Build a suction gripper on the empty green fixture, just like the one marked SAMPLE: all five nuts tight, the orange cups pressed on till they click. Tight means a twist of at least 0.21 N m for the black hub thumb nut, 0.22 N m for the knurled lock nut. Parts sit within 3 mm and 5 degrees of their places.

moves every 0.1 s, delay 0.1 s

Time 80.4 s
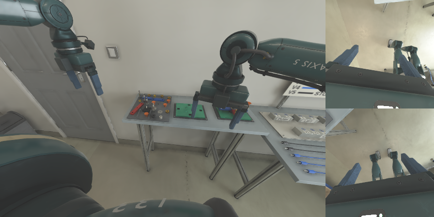C537 R541564318500600499591500459110e599518272 L430548343500600499591500459110e394491277

hold
B503501500
B511504499
B522508498
B533512497
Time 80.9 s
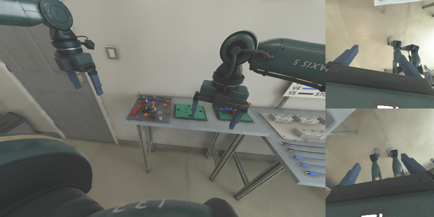C537 R541563319500600500591500459110e599518272 L430547343500600500591500459110e394491277

B543515496
B551518495
B555520495
B559521495
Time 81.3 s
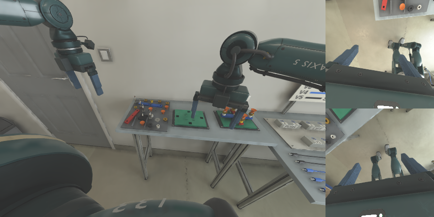C537 R541563318500600500591500459110e599518269 L430548343500600500591500459110e393491274

B560521494
B559521494
B556520495
B553518495
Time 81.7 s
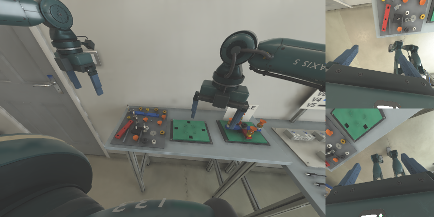C537 R541564318500600499591500459110e599518272 L430548343500600499591500459110e394491277

B545516496
B536513497
B527510497
B516506498
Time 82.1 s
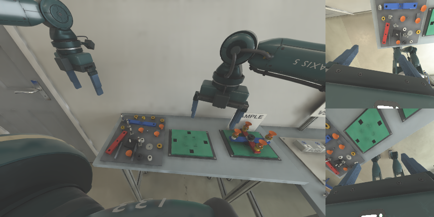C537 R541564318500600499591500459110e599518272 L430548343500600499591499459110e394491277

hold
hold
hold
hold
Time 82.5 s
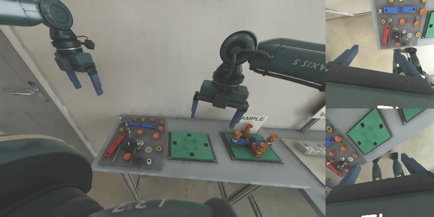C537 R541563319500600499591500459110e599518272 L430547343500600500591500459110e394491278

hold
hold
hold
hold
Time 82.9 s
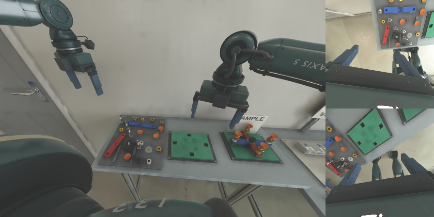C537 R541564318500600499591500459110e599518272 L430548343500600499591500459110e394491277

L499501500
L497503498500498500500
L494506496500497499500e493507496
L491509494499496498500e489512495
L489512492498494498500e487515495
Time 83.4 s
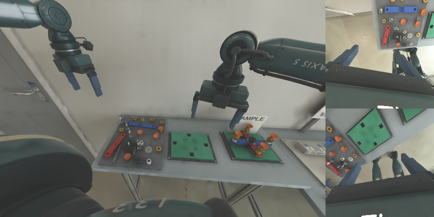C537 R541564318500600499591500459110e599518272 L429549342501600499592499461110e392493276

L490516491498493498500e485519494
L491520490498493498500e484522494
L493522489498494498500e483526495
L497525488498494497500e483531497
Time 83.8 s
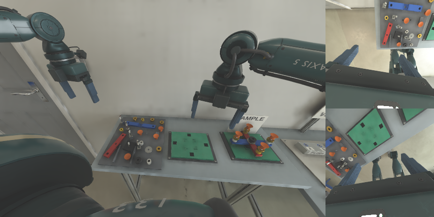C537 R541563318500600499591500459110e599517272 L424557337505600497596494472110e384504273

L503527489497495497500e485532500
L508528489497496498500e487534504
L513527490498497498500e490534507
L518525492498499498500e492536511
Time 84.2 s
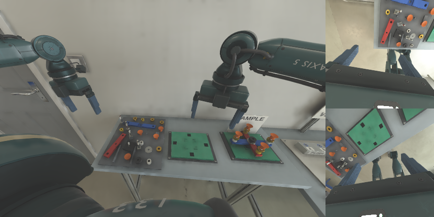C537 R541564318500600499591500459110e599518272 L426569332509599494597490479110e378519274

L522523493499501499500e496533515
L526520494500502500500e500530519
L528517494501503501500e502528521
L529513496503504501500e505524523
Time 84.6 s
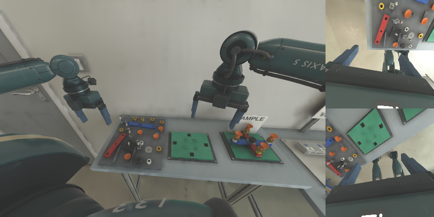C537 R541564318500600499591500459110e599518272 L435578330510599493597488478110e377529279

L528510496504504502500e507517522
L527507496505504502500e509512523
L524504497505505502500
L521501498505505503500
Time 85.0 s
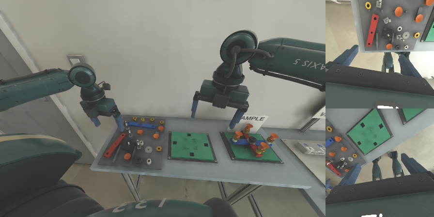C537 R541563318500600499591500459110e599517272 L448582328506600499595493471110e381538292

L518500498505504503500e510504519
Re501498499 L516500499506503502500e508500515
Re501499499 L512500499505503502500e507498512
L509498500504502502500e506499509
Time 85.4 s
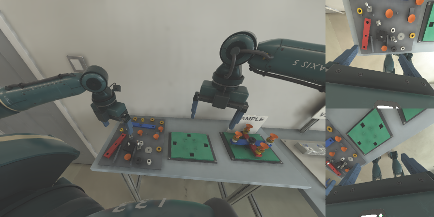C537 R541564318500600499591500459110e599518272 L455584327503600506594500466110e384540298

L506499499503501501500e504499506
L503500499e502500503
L501500500e501500501
Le500500500
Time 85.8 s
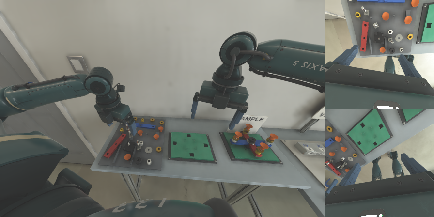C537 R541564318500600499591500459110e599518272 L458583327501599510593503464110e386540301

hold
hold
R505500495 L500503505500509501500
R512500489 L500507511499519502460
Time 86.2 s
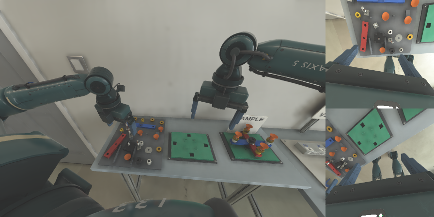C537 R541564318500600499591500459110e599518272 L458583328501599510593503462110e386540301

R521500482 L500515510498530503460
R529500475 L500523506498540504460
R532500471 L500526503498546504463
R532500471 L500526502497549504500
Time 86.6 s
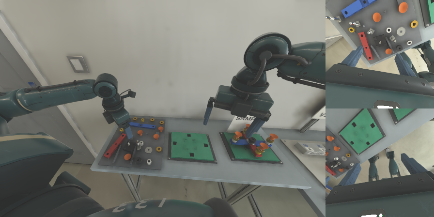C537 R552564309500600500591500459110e608519265 L458591331501600507562505422083e387541302

R532500471 L499526501497549503500
R532500471 L500526500497547502500
R533500471 L500526500498541501500e502501504
R533501471 L500524500498531501500
